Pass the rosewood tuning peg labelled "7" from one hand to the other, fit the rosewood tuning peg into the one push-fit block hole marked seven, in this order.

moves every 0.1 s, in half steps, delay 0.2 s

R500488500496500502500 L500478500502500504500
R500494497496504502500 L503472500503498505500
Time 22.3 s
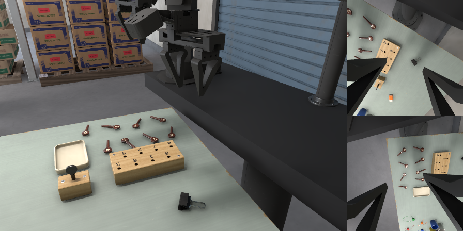C527 R474532420501600502550501413066 L506546365502600499549498413066

R499506492499510502496 L508464496508494506496
R499522486499520502500 L518456494509486508500
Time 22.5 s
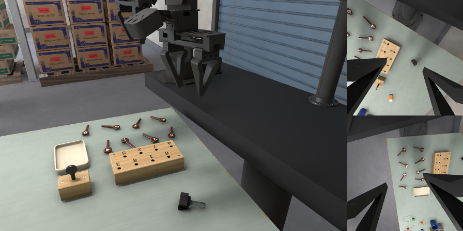C527 R474532420501600502550501413066 L506546365502600499549498413066

R498538477499530502496 L529444490514478509497
R497548469497538503500 L537438484516474508500
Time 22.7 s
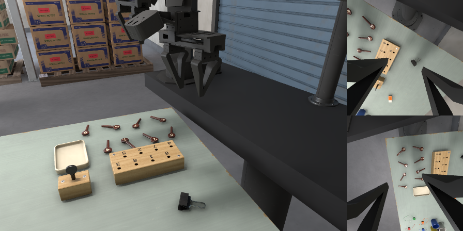C527 R473532420500600501547501412062 L507546366502600499550498413062

R498554465497544503497 L542442483516470506497
R498556462497546503500 L545448480517470504500
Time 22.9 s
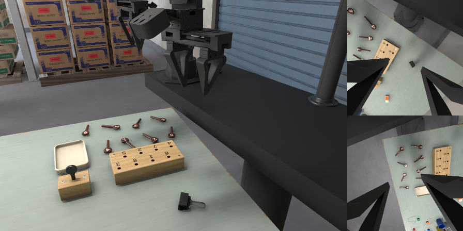C527 R473536418500600501538501408058 L509544365502600502555501417059

R498558462497546503497 L547452481516468503496
R496556461496546502500 L545452483517468504500
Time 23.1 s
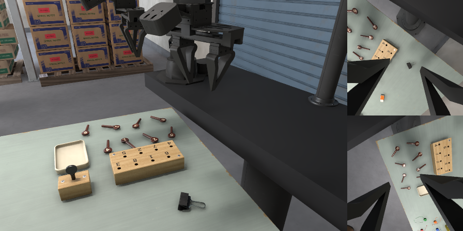C527 R473539416500600501529501404055 L512543364502600505560503420056

R495554459496546502496 L545452483516468503497
R495552456496548502500 L545454483516470503500
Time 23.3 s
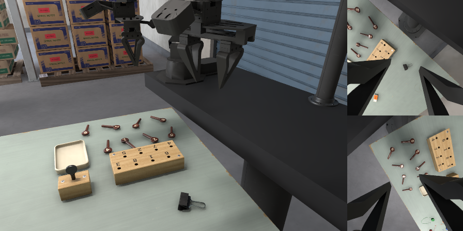C527 R472545412499600501512501401052 L516541362502600509569505428052

R496548455493548502497 L547454481516470503497
R497546451492548504500 L547456481517468504500
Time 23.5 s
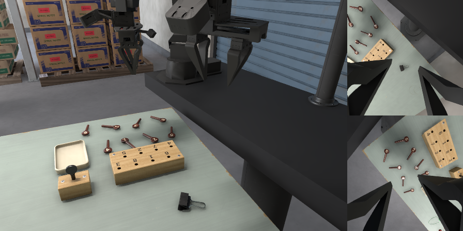C527 R472550409499600501498500400048 L520539361502599513575507434049

R495544449492546504496 L547456481517468504496
R495546449493546502500 L545456483516468503500
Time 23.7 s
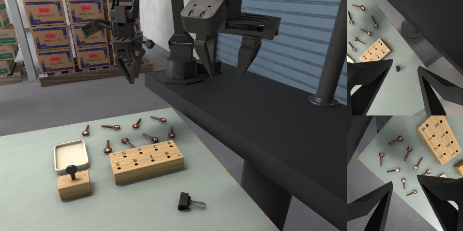C527 R472555407499600501484501401045 L523538360502599516580508441046

R496546452493546502497 L547458484516468503497
R494546454495548503500 L547460484516468503500
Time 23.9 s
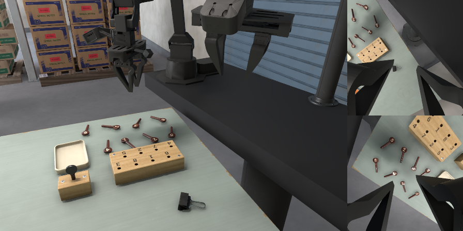C527 R472560403499600500470500405041 L527536359501598520585510449042

R496546452495548503497 L545460483516468503497
R496548452495546503500 L545462483516470503500
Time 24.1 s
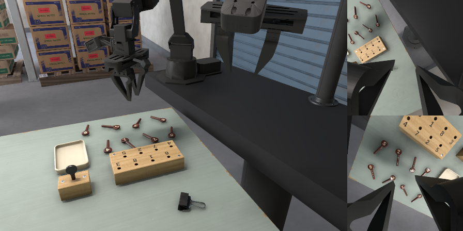C527 R471564401499600500461499408038 L529535358500598522589510455039

R494550451492544504500 L545464483516470503497
R494552451492540504500 L545464483516470503500
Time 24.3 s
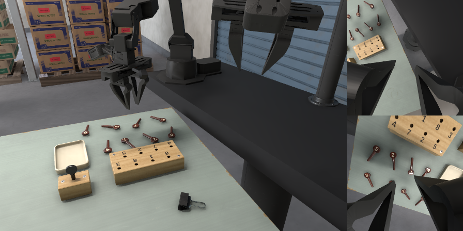C527 R471569398498600500448499415035 L533533357498597525592511464036

R493556452493536502500 L544466485514470501500
R496552458495526503500 L538468485513474503500
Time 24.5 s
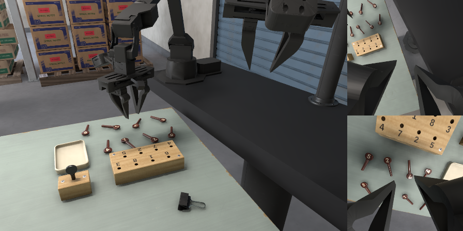C527 R471574395498600500437499422035 L536532356497596528595511472033

R497542466495516503500 L529474487510480503500
R499522473495508503500 L519478493507488504500
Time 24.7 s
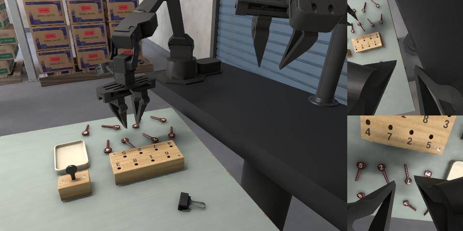C527 R470581392497600500427498432035 L540530354495595532598511482033

R499504479
L507482498
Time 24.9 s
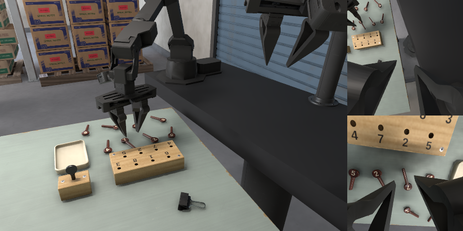C527 R470585390497600500424498435035 L542529353493594533599511488033

L504484498503498505500
hold
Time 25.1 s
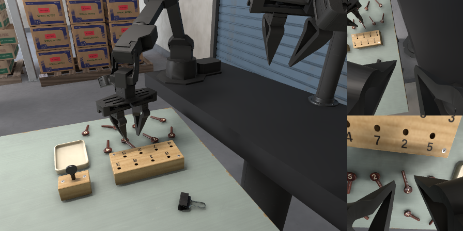C527 R470587390497600500423498436035 L543529353493594534599511489033

R499486486494500501496
R499492489
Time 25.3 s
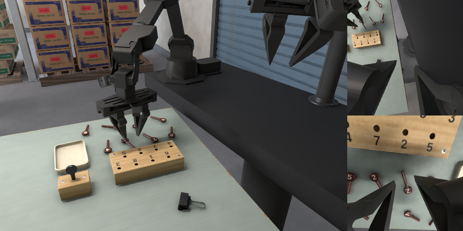C527 R470587390497600500423498436035 L543529353493594534599511489033

R501500493496500499493
R501514496
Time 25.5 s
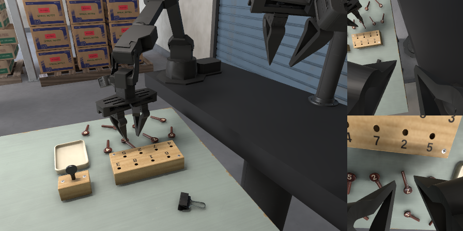C527 R470587390497600500423498436033 L543529353493594534599511489033

R503528503500500497500
R501534506
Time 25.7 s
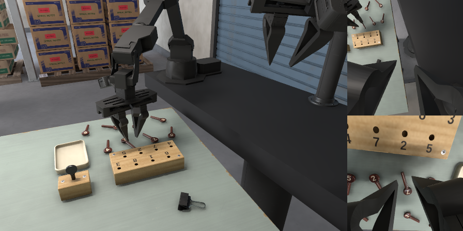C527 R470587389497600499423497436026 L543529353493594534599511489033

R500530503
R497522500
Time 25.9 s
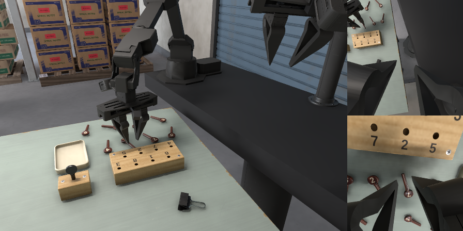C527 R471589389497600500423498436026 L543529353493594534599511489033

R497516497
R497508497
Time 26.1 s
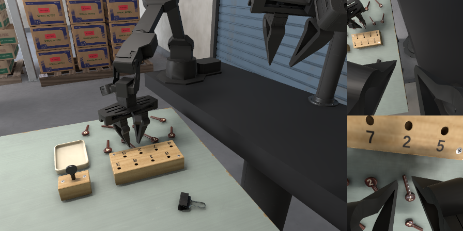C527 R471592390498600500423499436026 L543529353493594534599511489033

hold
hold
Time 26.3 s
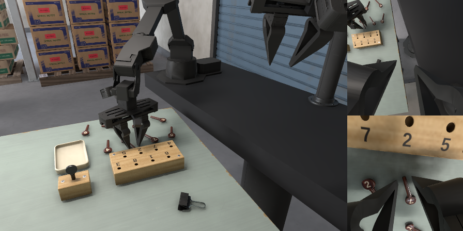C527 R471595390498600500423499436026 L543529353493594534599511489033

R498496499497500500473
hold
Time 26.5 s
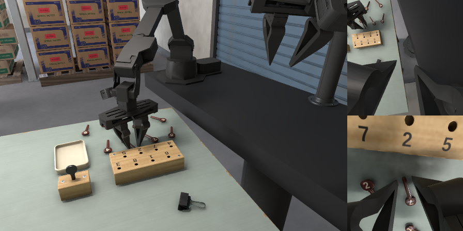C527 R471595390498600500423499436026 L543529353493594534599511489033

hold
hold
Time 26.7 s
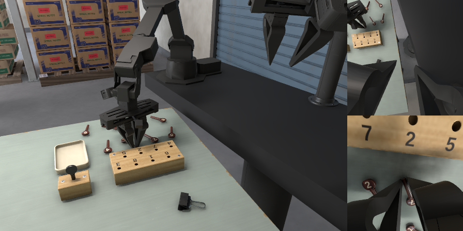C527 R472595390499600501424499435006 L543529353493594534599511489033

hold
R493484496
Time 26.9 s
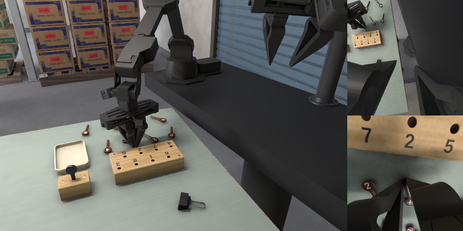C527 R472595390498600500424499435006 L543529353493594534599511489033

R491464492497500503500
R490440490498498506500
R490414484500492513500
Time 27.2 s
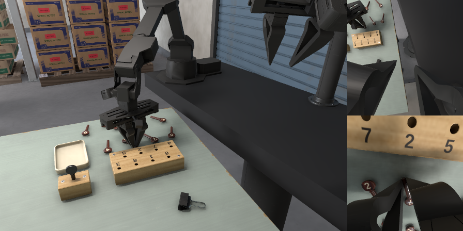C527 R472595390498600500424499435006 L543529353493594534599511489033

R493402484505486519500
R500404487512480523500
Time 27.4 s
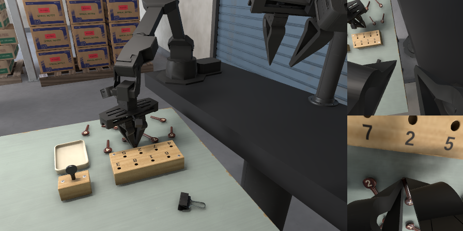C527 R471594391498600503424500435006 L543529353493594534599511489033

R509414495517476527500
R516426503521474528500
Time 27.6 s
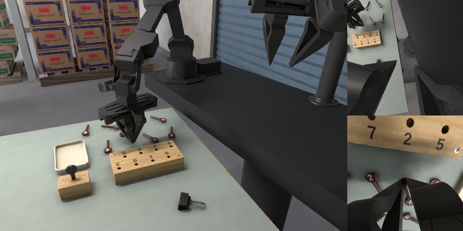C527 R470590391493600507426499432006 L543529353493594534599511489033

R521434509523474529500
R526436516521474531500
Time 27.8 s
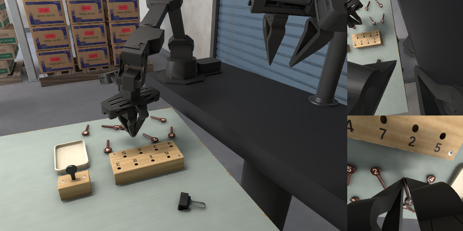C527 R471585391486598513431500427006 L543529353493594534599511489033

R527442520521474531500
R531444523523474529500
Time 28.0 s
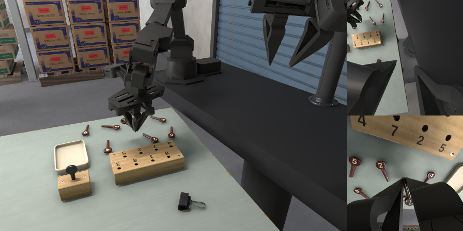C527 R472582392480596517435500424006 L543529353493594534599511489033

R530446527524474530500
R530446527524474530500
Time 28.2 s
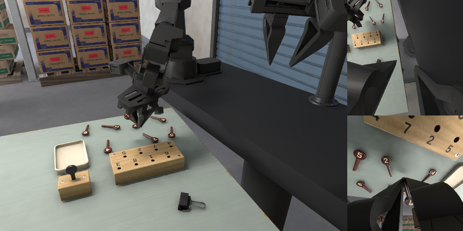C527 R475580394471593523441501420006 L543529353493594534599511489033

R528446526523474529500
R529448524524474528500
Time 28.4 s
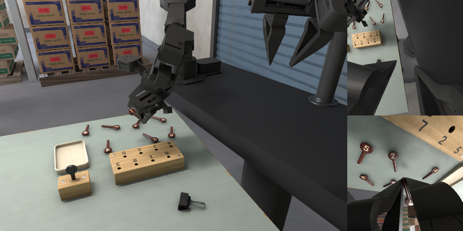C527 R478578397460587529448505415006 L543529353493594534599511489033

R529448524524474528500
R531450526525474529500
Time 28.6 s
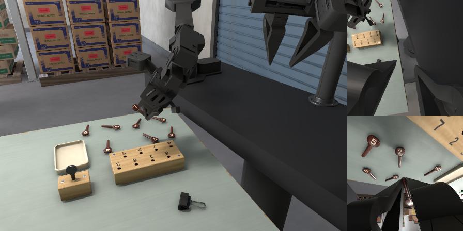C527 R480577400452581533454508412006 L543529353493594534599511489033

R532454524525474529500
R532456524525472529500
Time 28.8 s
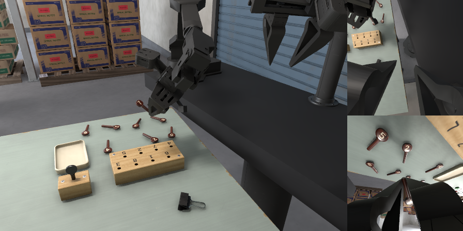C527 R483575402444575536459512410006 L543529353493594534599511489033

R530464520525472529500 L500484500
R528470516528474529500 L497486503
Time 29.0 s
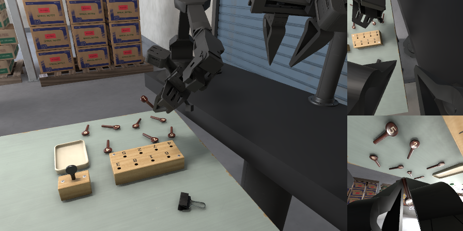C527 R485573404436567537465517408006 L543529353493594534599511489033

R524472502530474530500 L486490507502500501500
R523472488530476530500 L473492514
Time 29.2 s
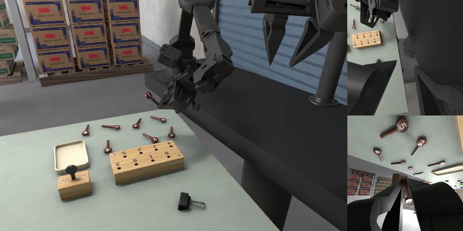C527 R488571405428559536471522407006 L543529353493594534599511489033

R520468473527474530500 L449494528500500500500
R520460460521474528500 L424492541
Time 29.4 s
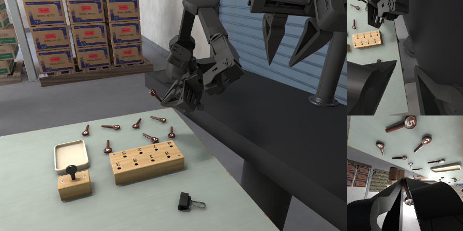C527 R490569406421550536475528407006 L543529353493594534599511489033

R520460457521474528500 L403490555
R520460457521476528500 L391488563499502502500
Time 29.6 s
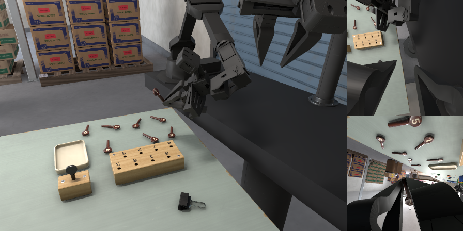C527 R491568404415541534480535408006 L539530355494594534599510490033

R520462457523476529500 L385488566
R520462457523476529500 L384486565
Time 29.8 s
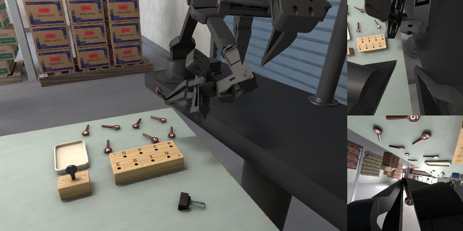C527 R492566402412535531483539409006 L533530358494594533599510490033

R520462457523474529500 L387486565
R520460457523474529500 L391490563500502503500
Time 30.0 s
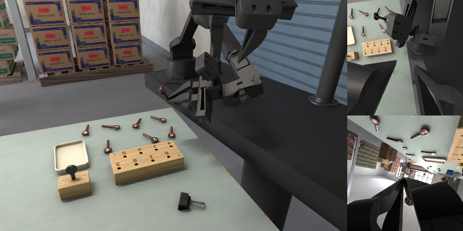C527 R494564398406523527487546412006 L522530364495594533599509489033

R520462457521474528500 L409502560
R520464457521474525500 L431518552
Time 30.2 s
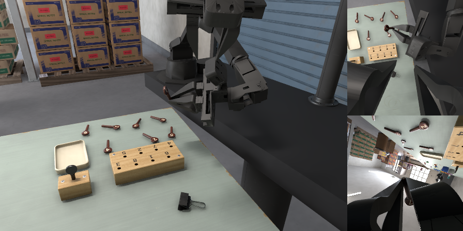C527 R495562395403514521489552416006 L512530369495594532599509489033

R518470463518478522500 L456524544503502505500
R513478472514482517500 L476520535504502508500
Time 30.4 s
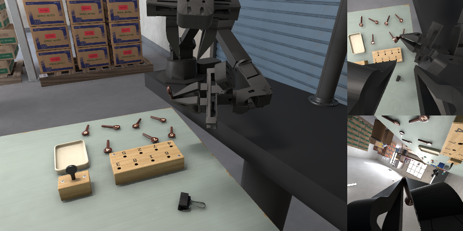C527 R497560392401506515491558419006 L505532373496595532599508489033

R508484481508488512500 L488514527505500509500
L495512522
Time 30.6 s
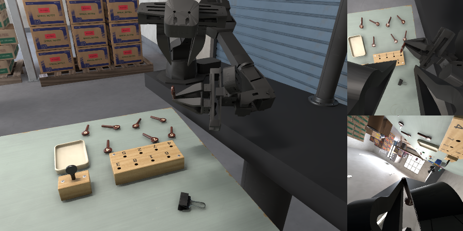C527 R498559390400499510492563423006 L502536376496595532599508488033

L500506516
hold
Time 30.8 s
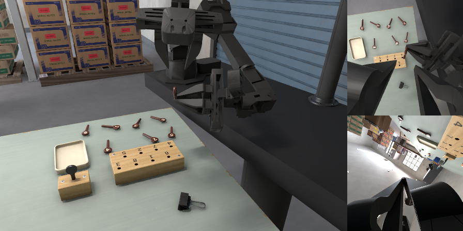C527 R498559389400496507492565424006 L500538378494594533599510489033

hold
R503492497
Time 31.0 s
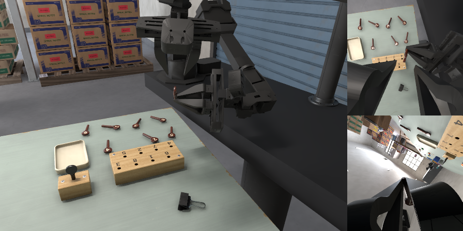C527 R498558388400495506492565424006 L500541379495594533599510489033

hold
L502482501503502505500
L499498504503504503497
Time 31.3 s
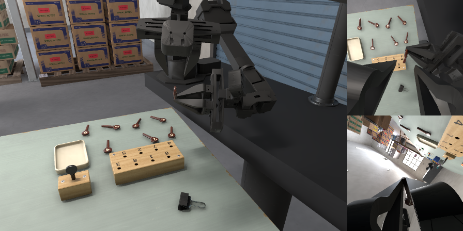C527 R498558388400495506492565424006 L500542379495594533599510489033

L496518507504504498500
L495536509504504493494
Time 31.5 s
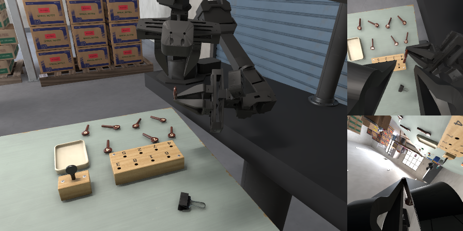C527 R498559388400495506492565425006 L500542379495594533599509489033

L494552511504504493500
L494546511504504495496
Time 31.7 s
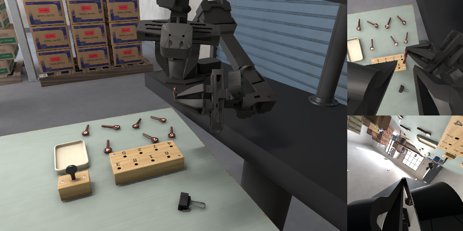C527 R498559388400495506492565425006 L500543380495594533599510488030

L494530511
L498520509
